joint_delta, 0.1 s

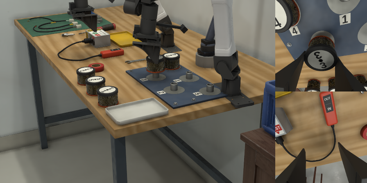R joints 0 24 73 81 89 -2, 400 -296 127, 1 2 -100, -4 100 2, 75. L joints 47 6 105 61 93 29, 248 78 85, 13 -6 -99, 31 95 -1, 69. Camera 787 1589 626, -27 -88 -39, -95 31 -3

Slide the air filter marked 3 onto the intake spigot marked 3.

L499500503498500500496
